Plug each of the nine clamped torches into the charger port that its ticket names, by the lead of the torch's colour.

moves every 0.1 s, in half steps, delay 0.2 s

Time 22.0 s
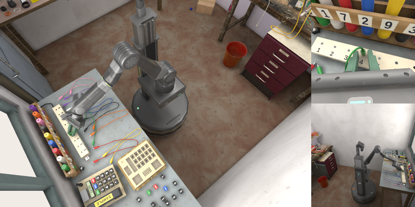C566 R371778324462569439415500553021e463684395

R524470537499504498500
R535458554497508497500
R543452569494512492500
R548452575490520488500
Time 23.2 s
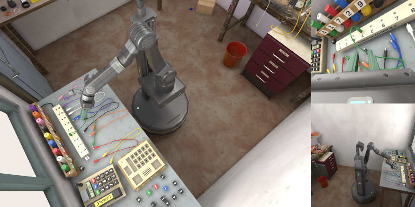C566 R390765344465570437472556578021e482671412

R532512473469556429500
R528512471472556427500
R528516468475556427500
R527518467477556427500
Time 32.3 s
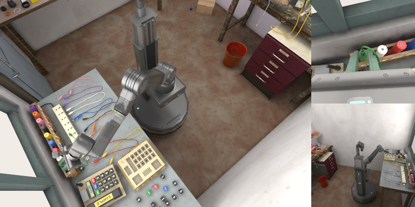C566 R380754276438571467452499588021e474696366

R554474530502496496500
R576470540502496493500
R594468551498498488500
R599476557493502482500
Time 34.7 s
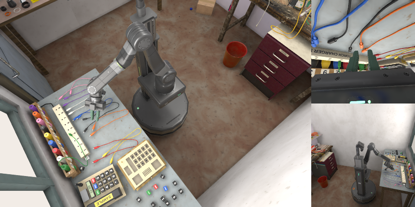C566 R402779347483573434597501476021e478673411

hold
hold
hold
hold
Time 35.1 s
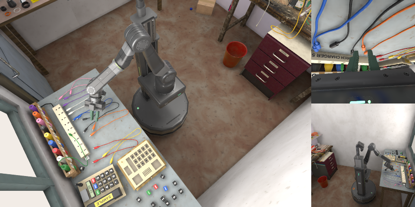C566 R401780347482573434597500474021e477673411

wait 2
R501502489500498500495
R499504480498498501500
R496510474
R495512473496500501500
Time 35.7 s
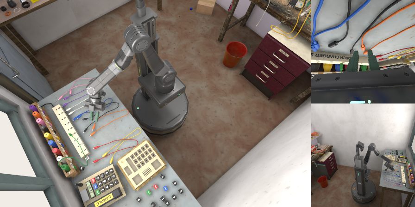C566 R401781345483573434597500475021e476673410

R495518473
R496520474496498501500
R499520483
R500518494
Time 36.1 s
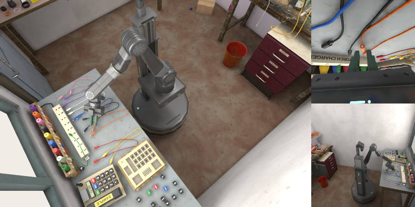C566 R400785339483571432597500475016e471676406

R502510499
hold
hold
R503500500500500500484
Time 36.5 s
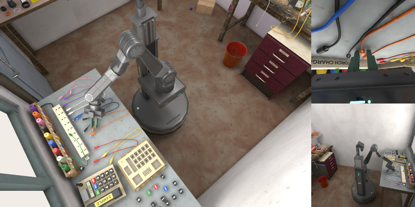C566 R399787338483571431597500476016e469677405

hold
hold
hold
hold
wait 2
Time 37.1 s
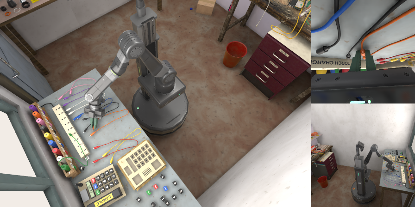C566 R400788338483571431597500476010e469678405

hold
R501486502501500504500
R500472500501496510500
R498456501508486522500
R493446504518474537500
R488448505531460552500
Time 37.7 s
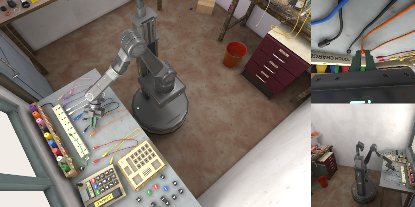C566 R399782338480571432598509481010e473676406

R484458506544452560500
R481470506549448561500
R478478505551446559500
R475486505552446558500
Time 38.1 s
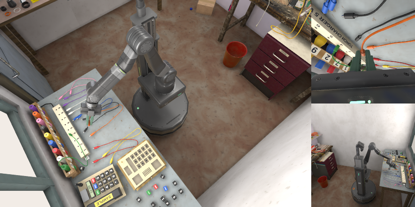C566 R395773339470579446585548523010e481673407

R475488508552446555500
R472490508555446553500
R471494506557444551500
R467496502558444550500
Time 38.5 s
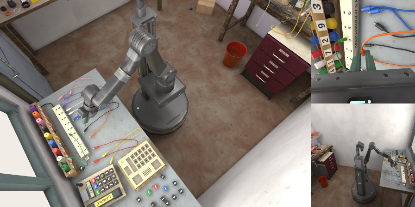C566 R389770341455582463542555572010e482673404

R459496498557444548500
R446500489553448544500
R434506478548456538500
R429512469535468528500
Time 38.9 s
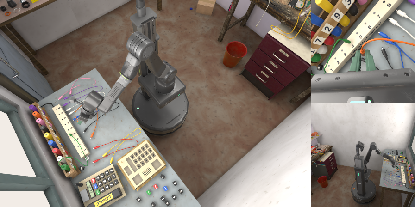C566 R380770340440576476490523597010e478676398

R432518466521480519500
R451516473509490511500
R473512487502496506500
R489504496
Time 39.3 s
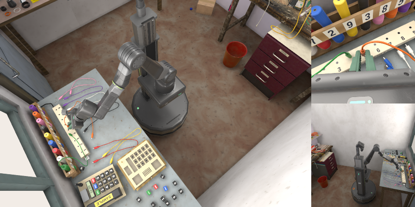C566 R366774333433571478471502596010e468683390

R497500500500500500500
hold
R503498500
hold
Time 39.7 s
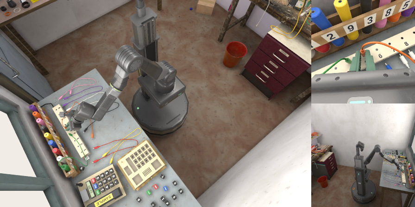C566 R364775332432570478470501595010e467684390

R503500500
R503502500501498502500
R503506500
R501508502
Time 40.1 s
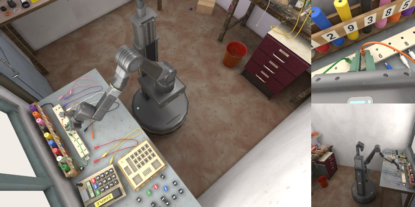C566 R364775332432570478470500595010e466684389

R501512502
R503518500
R503524500
R503530500
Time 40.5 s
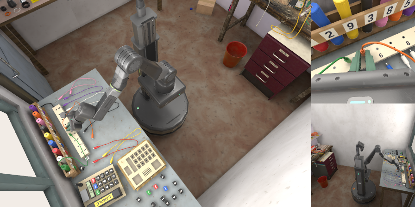C566 R364777332432569478470500595010e465685389

R503534500
R503538500
R503530500
R503518500
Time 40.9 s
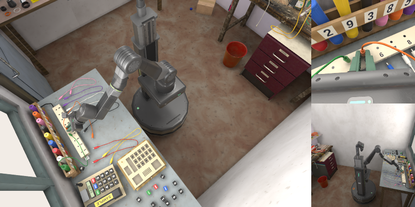C566 R364779332430568478470500595010e464686389

R503508500
R503498500
R503494500
R504492499
